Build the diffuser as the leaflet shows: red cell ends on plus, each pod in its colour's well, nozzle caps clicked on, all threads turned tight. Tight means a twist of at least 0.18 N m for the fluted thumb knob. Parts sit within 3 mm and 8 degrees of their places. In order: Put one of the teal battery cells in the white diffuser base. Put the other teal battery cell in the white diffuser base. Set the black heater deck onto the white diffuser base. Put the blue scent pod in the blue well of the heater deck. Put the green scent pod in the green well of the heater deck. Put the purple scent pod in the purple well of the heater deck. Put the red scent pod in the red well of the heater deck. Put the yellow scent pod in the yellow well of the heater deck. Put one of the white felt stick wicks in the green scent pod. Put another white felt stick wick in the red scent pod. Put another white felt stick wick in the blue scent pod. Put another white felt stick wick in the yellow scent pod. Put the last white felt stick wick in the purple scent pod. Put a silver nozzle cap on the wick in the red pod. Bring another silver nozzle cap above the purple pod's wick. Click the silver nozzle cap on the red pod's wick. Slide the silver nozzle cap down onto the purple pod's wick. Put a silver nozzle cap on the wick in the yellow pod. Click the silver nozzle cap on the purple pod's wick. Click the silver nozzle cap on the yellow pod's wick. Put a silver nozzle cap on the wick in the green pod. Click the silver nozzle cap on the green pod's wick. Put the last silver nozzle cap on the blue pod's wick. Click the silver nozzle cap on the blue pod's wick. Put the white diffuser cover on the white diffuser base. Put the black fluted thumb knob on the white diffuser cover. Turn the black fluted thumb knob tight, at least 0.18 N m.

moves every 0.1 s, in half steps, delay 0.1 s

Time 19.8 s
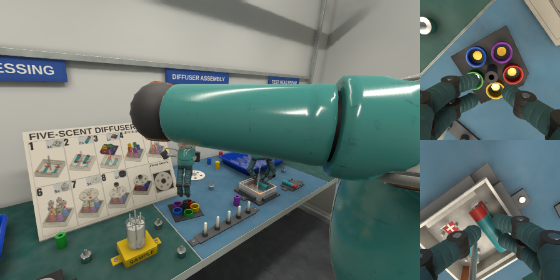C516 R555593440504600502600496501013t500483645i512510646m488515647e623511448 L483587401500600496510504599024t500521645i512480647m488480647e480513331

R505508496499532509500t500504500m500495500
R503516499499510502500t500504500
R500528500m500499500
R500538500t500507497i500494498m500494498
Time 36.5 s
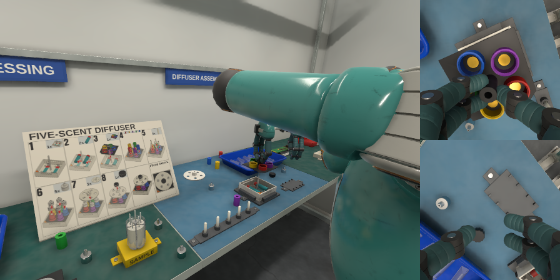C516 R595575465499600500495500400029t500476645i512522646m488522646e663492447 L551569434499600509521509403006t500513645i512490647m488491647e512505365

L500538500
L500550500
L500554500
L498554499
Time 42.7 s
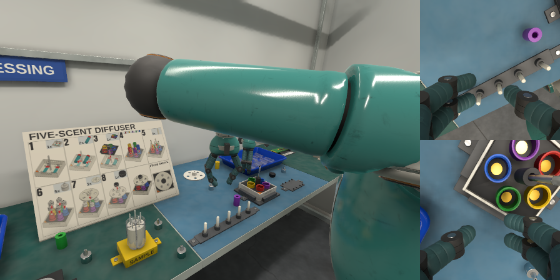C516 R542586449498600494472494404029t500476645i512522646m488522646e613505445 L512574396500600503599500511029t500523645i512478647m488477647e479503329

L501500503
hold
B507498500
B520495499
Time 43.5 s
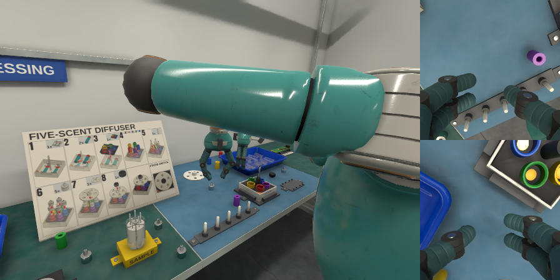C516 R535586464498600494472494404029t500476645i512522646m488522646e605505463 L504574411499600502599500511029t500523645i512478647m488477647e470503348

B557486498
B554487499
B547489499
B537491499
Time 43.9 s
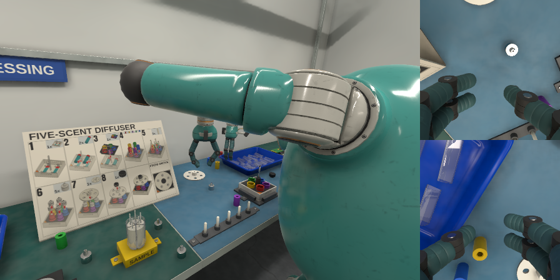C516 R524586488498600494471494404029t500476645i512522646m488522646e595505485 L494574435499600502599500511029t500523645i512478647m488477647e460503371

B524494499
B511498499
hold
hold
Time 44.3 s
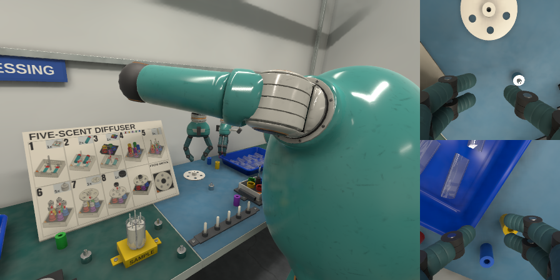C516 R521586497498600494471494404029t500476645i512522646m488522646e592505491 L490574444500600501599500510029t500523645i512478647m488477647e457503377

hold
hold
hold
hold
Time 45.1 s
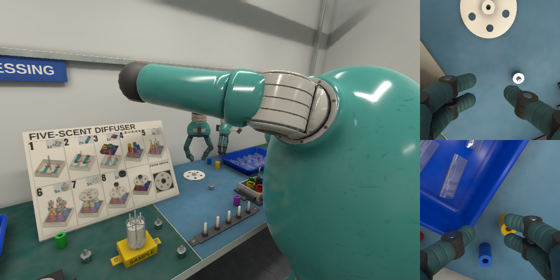C516 R518587498498600494471494404029t500476645i512522646m488522646e588507489 L490574443499600502599500510029t500523645i512478647m488477647e457503377

R435516526
R443514524501500503500
R455510520
R476506513
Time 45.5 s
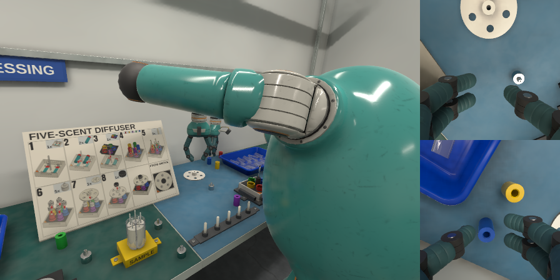C516 R505590503497600494471493404029t500476645i512522646m488522646e574515480 L490574443499600502599500510029t500523645i512478647m488477647e457503377

hold
hold
hold
R499508502
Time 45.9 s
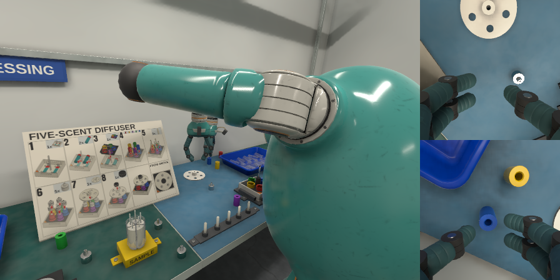C516 R503590504497600494471494404029t500476645i512522646m488522646e572515479 L490574443499600502599500510029t500523645i512478647m488477647e457503377

R498518503t500503500i500496500m500496500
R499532502t500502500i500499500m500498500
R500536500t500506498i500495499m500495499
R500526500t500501500i500499500m500499500
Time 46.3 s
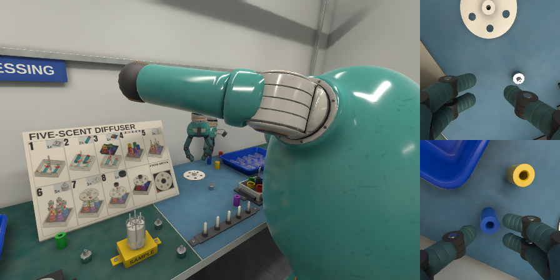C516 R503595504497600495471494404025t500478645i512521646m488520646e571519477 L490574443499600502599500510029t500523645i512478647m488477647e457503377

Rt500505499i500496499m500496499
Rt500500502i500499501m500500501 L500500500
R501500498t500501500i500498500m500498500
Rt500501501i500499501m500498501
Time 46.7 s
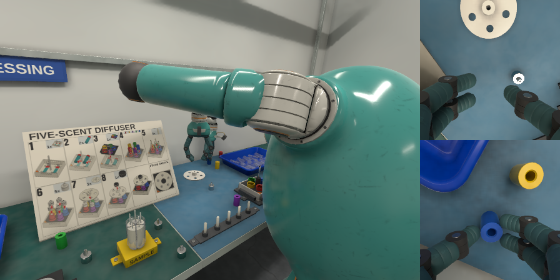C516 R503597504497600495471494404019t500481645i512518646m488518646e570520477 L490574443499600502599500510029t500523645i512478647m488477647e457503377

Rt500505500i500496500m500495500
Rt500504500i500496500
Rt500499500i500495500m500498500
Rt500504499i500497499m500497499
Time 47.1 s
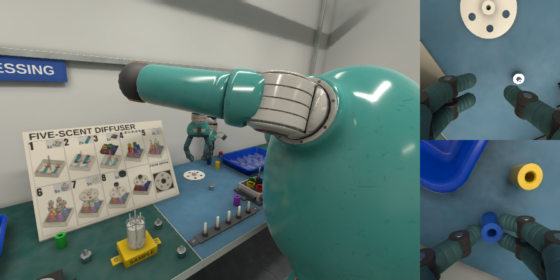C516 R503597504497600495471494404016t500482646i512516647m488515647e571520477 L490574443499600502599500510029t500523645i512478647m488477647e457503377

Rt500509496i500494497m500493497
Rt500513495i500493497m500492497
Rt500510496i500495498m500494498
Ri500494498m500493498
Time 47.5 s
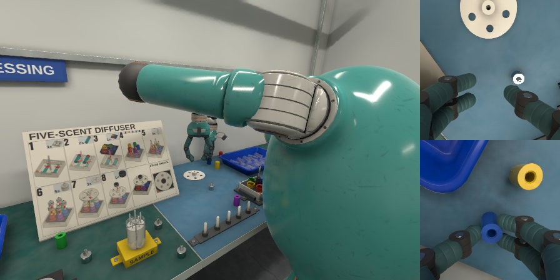C516 R503597504497600495471494404013t500484645i512515646m488514646e571520477 L490574443499600502599500510029t500523645i512478647m488477647e457503377

hold
hold
R505474496t500510496m500492497
R513446487500496500500i500493497
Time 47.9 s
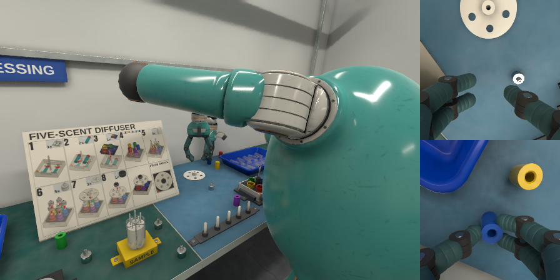C516 R503597504497600495471494404013t500484645i512515646m488515647e571520477 L490574443499600502599500510029t500523645i512478647m488477647e457503377

R529436471500478500500t500511496i500492497m500491497
R548444452500458500500
R561456441500444500500t500512495
R568468434498434499500t500513495i500491497m500490496
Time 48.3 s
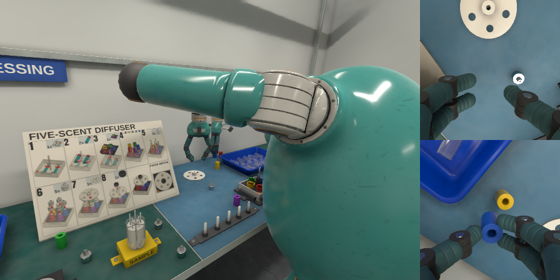C516 R513583494498600495499495400013t500484645i512515646m488514647e586506488 L490574443499600502599500510029t500523645i512478647m488477647e457503377

R570480430498430499500
R570488428498428499500
R571494426499428497500
R571500429499430497500
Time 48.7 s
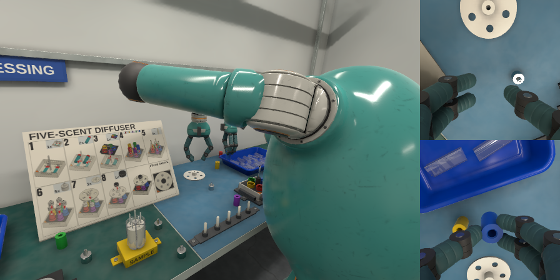C516 R529580479502600495550495414013t500484645i512515646m488514646e598500493 L490574443500600502599500510029t500523645i512478647m488477647e457503377

R564504436498446499500
R551506447498464499500
R530502469498482499500
R511500490
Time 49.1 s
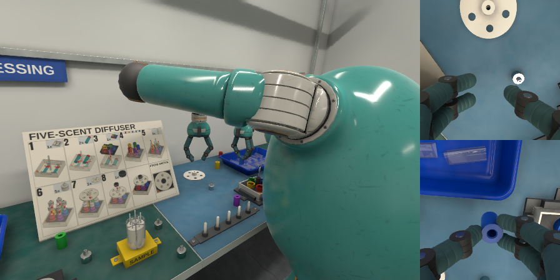C516 R540581468504600496574494433013t500484645i512515646m488514646e604499494 L490574443499600502599500510029t500523645i512478647m488477647e457503377

Re497494498
hold
hold
B499500500
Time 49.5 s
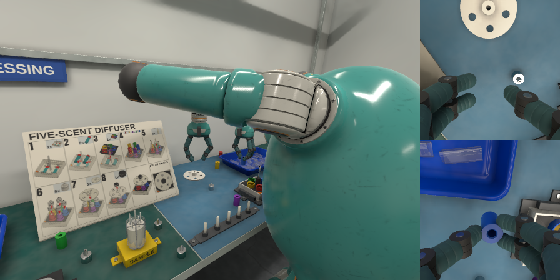C516 R540581467504600495573494432013t500484645i512515646m488514646e604498494 L490574443499600502599500510029t500523645i512478647m488477647e457503377

B492500500
B478500500
R503498495 B462499500
B452499499
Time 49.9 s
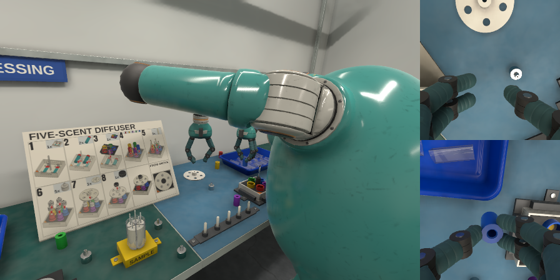C516 R545581461505600495573493432013t500484645i512515646m488514646e610498487 L495575437500600501599500510029t500523645i512478647m488477647e463503370

B449499499
B453499499
B464499500
B480500500
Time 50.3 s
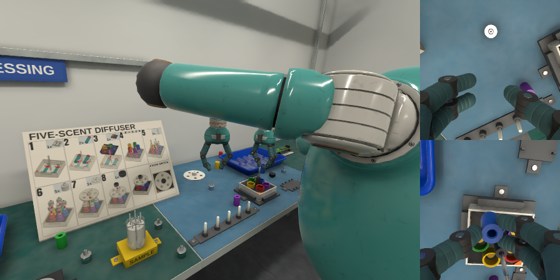C516 R560581444504600496573494432013t500484645i512515646m488514646e623498471 L509574420499600502600501510029t500523645i512478647m488477647e476503355

hold
hold
hold
hold
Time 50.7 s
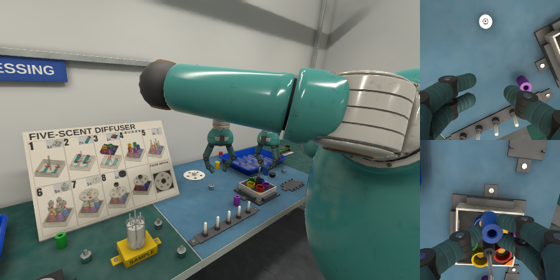C516 R560581444504600495573493432013t500484645i512515646m488514646e624498470 L509575420500600502599500510029t500523645i512478647m488477647e476504354

hold
hold
hold
hold
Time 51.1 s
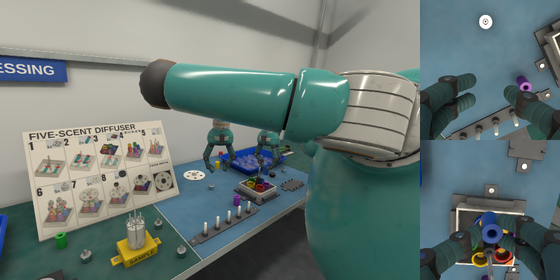C516 R560581444504600495573494432013t500484645i512515646m488514646e624498470 L510574420499600502599500510029t500523645i512478647m488477647e476503354

hold
hold
R484508495 L473504484500498500500
R471514490 L443510466500496500500
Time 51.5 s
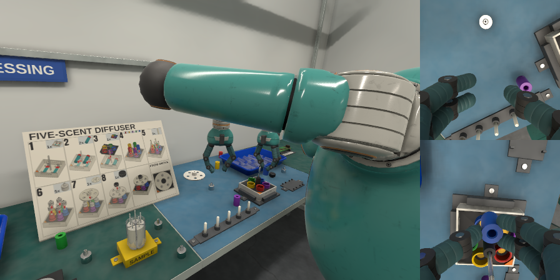C516 R559582443504600495573494432013t500484645i512515646m488514646e622499470 L508574419499600502599501510029t500523645i512478647m488477647e475503352

R477512491 L421512453500494500500
L412512449501494503500
L411512446501494503500
L411514446499494502500
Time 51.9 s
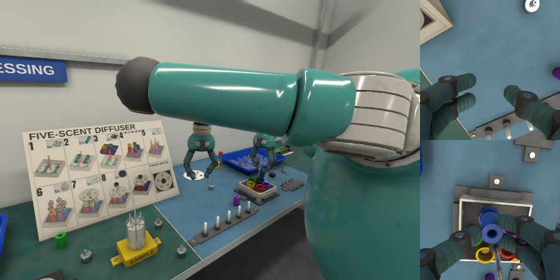C516 R556583442504600495573494432013t500484645i512515646m488514646e619500469 L489577407498600502599501515029t500523645i512478647m488477647e470504336

L408514447499492502500
L408514447499492502500
L409514445499492502500e495492446
L409512445499492502500
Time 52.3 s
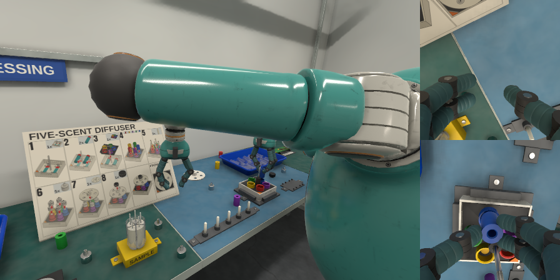C516 R556583442504600495573494432013t500484645i512515646m488514646e620500469 L468580395497600501598502521029t500523645i512478647m488477647e468503322

L411512446501494503500
L411514446501494503500
L408514447499492502500
L408514447499492502500
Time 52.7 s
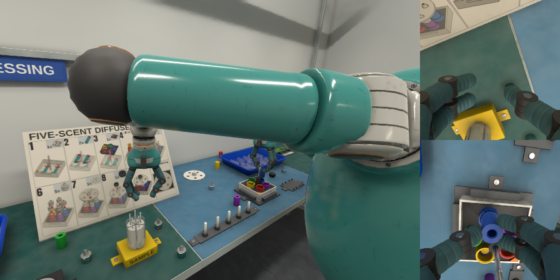C516 R556583442504600495573494432013t500484645i512515646m488514646e620500469 L448583383496600501596504526029t500523645i512478647m488477647e468504313

L411514446499492502500
L409514445500492504500
L408514447500494504500
L408514447499494502500
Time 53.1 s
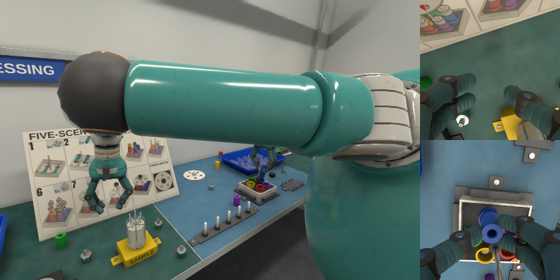C516 R556583442504600495573494432013t500484645i512515646m488514646e620500469 L428586370495600500595505532029t500523645i512478647m488477647e469506310

L410512448499492502500e500514512
L413512447501492503500e499516518
L420510454501494503500
L435512461498496503500
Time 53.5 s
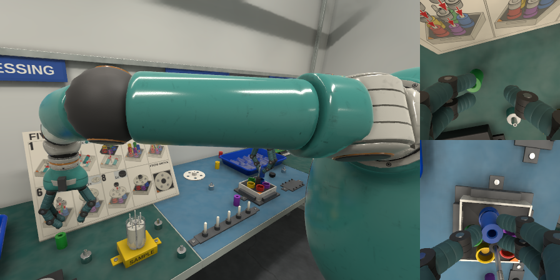C516 R556583442504600495573494432013t500484645i512515646m488514646e620500469 L409589359494600500593505537029t500523645i512478647m488477647e468511314

L464506478
L488500493
R500498500
hold
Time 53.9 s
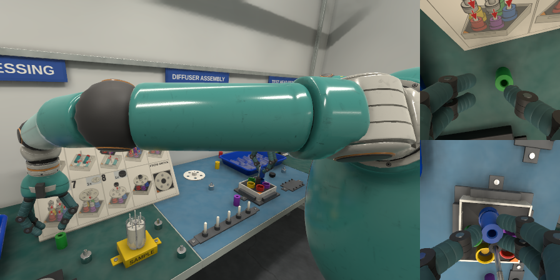C516 R556583442504600495573494432013t500484645i512515646m488514646e620500469 L405590356493600499593507537029t500523645i512478647m488477647e468513316

R498500499 L502502501
R498506496 L508504502
R497512493497498501500 L514508504
R499510495 L517510506
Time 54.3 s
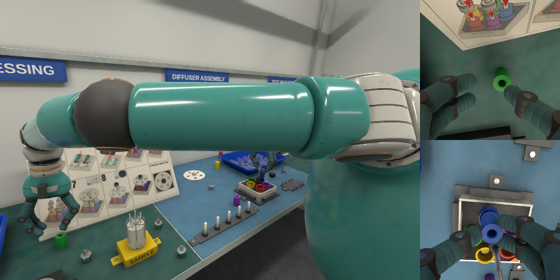C516 R556584442504600495574493433013t500484645i512515646m488514646e619501469 L406591357493600499593507537029t500523645i512478647m488477647e468512315

R499504497 L517514506t500496501i500504500m500504500
R498508499 L511524502t500497499i500504499m500503499
R500514500 L504534500t500497500m500504500
R500520500 L502526501t500496499i500504499m500503499
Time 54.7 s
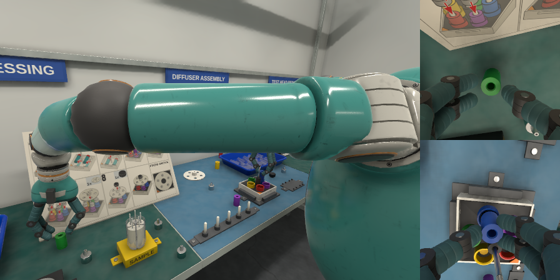C516 R555586441504600494574493433013t500484645i512515646m488514646e619502469 L409596357493600499593507537023t500520645i512481646m488480646e468514315

R500522500 L499508502t500493498i500506498m500506498
R500514500 Lt500500501i500500501m500501500
Lt500502501i500498501m500499501
R501502498 Lt500500501i500500501m500499501
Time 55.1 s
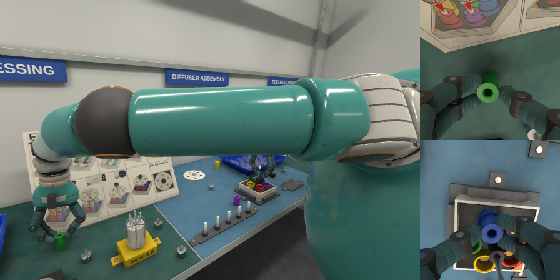C516 R555589441504600494574493433013t500484645i512515646m488514646e618504469 L408597358493600499593507537019t500518645i512482647m488483646e468515315

Lt500493498i500505498m500504499
Lt500488496i500509497m500509497
Lt500500501i500501500m500504500
Lt500498500i500502500m500501500
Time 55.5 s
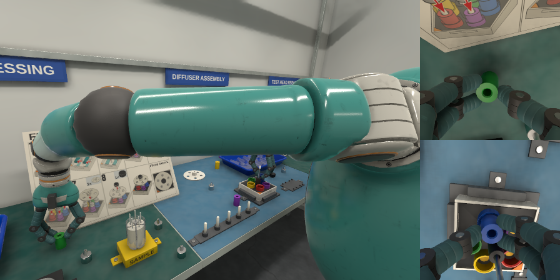C516 R555589441504600494574493433013t500484645i512515646m488514646e618504469 L408597358493600499593507537015t500516645i512484646m488485646e468515315

Lt500493497i500506498m500504499
Lt500489495i500509497m500506498
Lt500492496i500507497m500505498
L500500500t500492497i500508498m500506498
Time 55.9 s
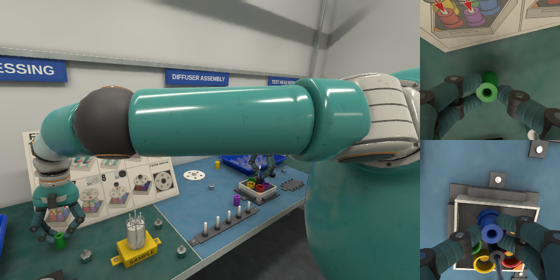C516 R555589441504600494574493433013t500484645i512515646m488514646e618504469 L408597357493600499593507537014t500515645i512484646m488484646e468515315

hold
Lt500491497m500506498
Li500508497
Lm500507498
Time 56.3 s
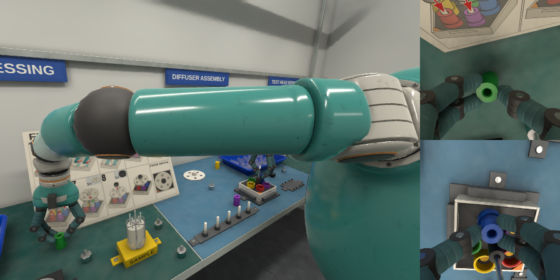C516 R555589441504600494574493433013t500484645i512515646m488514646e618504469 L408597358493600499593507537014t500515645i512484647m488485646e468515315

Rt500509497i500494498m500492497 L502496501i500509497
Rt500503499i500498499m500497499 L510474506t500490496
Rt500499500i500501500m500501500 L524450514
Rt500498500i500502500m500502500 L546442528500498500500i500509497
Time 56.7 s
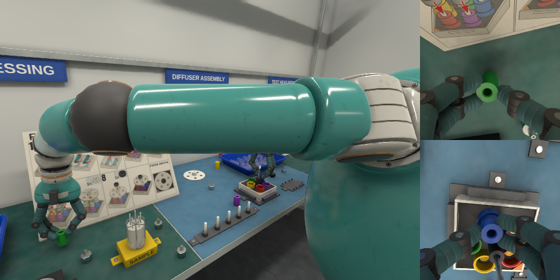C516 R555589441504600494574493433015t500483645i512516646m488515647e618504469 L411592359493600499593507537014t500515645i512484646m488485646e468511312

Rt500497500i500503500m500503500 L569448541500494500500t500489496
Rt500497500i500504500m500504500 L582458549501494498500i500510497
Rt500497500 L586470552499494497500m500508497
Rm500503500 L589478554498494499500t500488495i500511496
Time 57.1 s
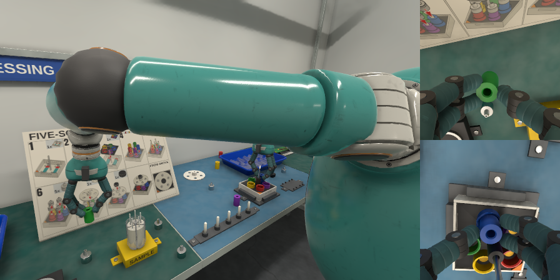C516 R556589441504600494574493433022t500480645i512519646m488519647e618504469 L428582369493600499591507541013t500515645i512484647m488485646e469503309

R499496502m500502500 L590484552498494499500
R499478502i500501500 L591486555501492498500e499486521
R502460504500498500500t500498500i500502500m500503500 L589490554501492498500
R518452513502482501500i500502500m500502500 L592492553499494497500
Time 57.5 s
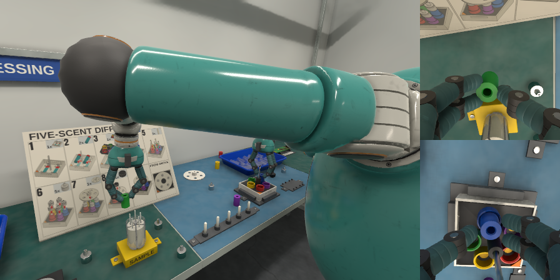C516 R556585442504600494574493433025t500478645i512521646m488521647e619501469 L448579381493600498589507546013t500515645i512484647m488485646e469501313

R533456522501460503500i500502500 L590494552499494497500
R543466533501434503500 L589494554500492500500
R548478536502412501500 L591496555500492500500
R549488534502402501500e552486506 L591500555501494498500e503502560
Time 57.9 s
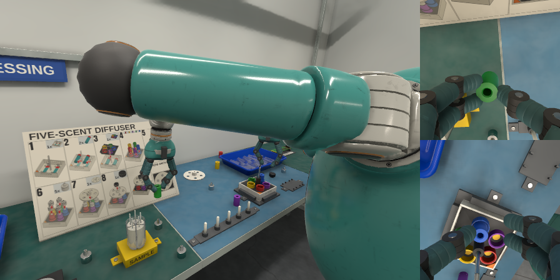C516 R565577448504600497597495474028t500477645i512522646m488522647e630497471 L468578393493600498586507551013t500515645i512484647m488485646e469502322

R549492534501400503500e558488504 L591500555499494497500
R548492536500400504500e563492503 L592500553498494499500
R548494536500400504500e564494501 L590502552500492500500
R550496537498398503500e565496497 L591502555500492500500
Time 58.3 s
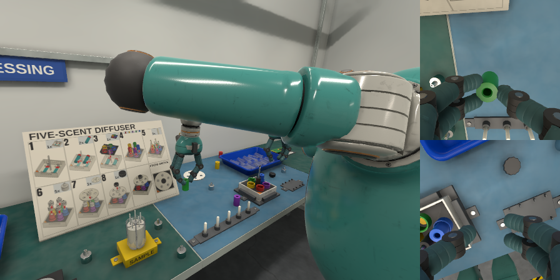C516 R575575456502600501588498548028t500477645i512522646m488522647e644495472 L488578405494600497583507555013t500515645i512484647m488485646e471503338

R551498535499402502500e564498494 L589502554500494500500
R549498534499422502500e561496492 L589502554500494500500
R544502531497446501500e552498491 L592508553501494498500
R525502520497474501500 L589506554501494498500
